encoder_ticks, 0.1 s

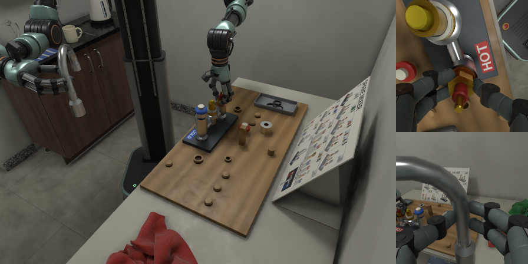R joints 30 3 74 81 -85 14, 605 -32 367, 14 97 -17, 99 -15 0, 13, tips 0 -15 144, 12 15 145, -12 14 145. L joints -27 42 118 34 -84 58, 303 379 117, 3 4 -100, -78 -63 -5, 20, tips 0 19 144, 12 -16 145, -12 -19 146. Torso joints 930. Base. Camera 1230 348 717, -77 -5 -64, -4 100 -3
2385,2082,2887,2972,1080,2211,13,0,-15,144,12,15,145,-12,14,145,1745,2525,3390,2438,1092,2703,20,0,19,144,12,-16,145,-12,-19,146,930,0,0,2048

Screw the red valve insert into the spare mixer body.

2386,2081,2886,2971,1080,2212,0,0,16,125,12,-14,131,-12,-15,130,1732,2555,3388,2469,1127,2373,5,0,-13,127,12,6,136,-12,8,134,930,0,0,2048
